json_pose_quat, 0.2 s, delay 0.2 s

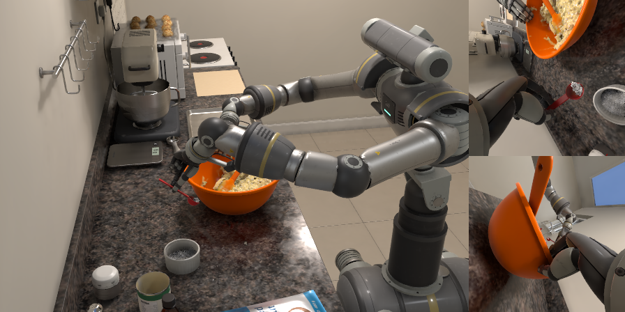R 634 -161 1018, 44 56 -71, -11 81 57, 0, tips 13 29 104, 18 41 105, 4 43 105, -10 47 102, -24 41 92. L 785 165 1103, 60 19 -77, -1 97 23, 7, tips 12 -29 104, 20 -48 105, 5 -49 105, -8 -36 47, -18 -35 43. Camera 766 1288 1769, -10 -88 -46, -99 13 -3
{"right": {"position": [0.634, -0.161, 1.018], "rotation": [0.229, 0.019, 0.924, 0.305], "gripper": 0.000, "thumb": [0.013, 0.029, 0.104], "index": [0.018, 0.041, 0.105], "middle": [0.004, 0.043, 0.105], "ring": [-0.010, 0.047, 0.102], "little": [-0.024, 0.041, 0.092]}, "left": {"position": [0.785, 0.165, 1.103], "rotation": [0.317, 0.035, 0.941, 0.112], "gripper": 0.007, "thumb": [0.012, -0.029, 0.104], "index": [0.020, -0.048, 0.105], "middle": [0.005, -0.049, 0.105], "ring": [-0.008, -0.036, 0.047], "little": [-0.018, -0.035, 0.043]}}

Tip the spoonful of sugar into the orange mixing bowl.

{"right": {"rotation": [0.229, 0.020, 0.924, 0.306], "thumb": [0.016, 0.040, 0.101], "index": [0.018, 0.037, 0.103], "middle": [0.004, 0.038, 0.102], "ring": [-0.010, 0.043, 0.101], "little": [-0.023, 0.041, 0.092]}, "left": {"position": [0.736, 0.091, 1.135], "rotation": [0.344, 0.171, 0.910, 0.154], "gripper": 0.000, "thumb": [0.014, -0.042, 0.100], "index": [0.018, -0.042, 0.103], "middle": [0.005, -0.044, 0.103]}}
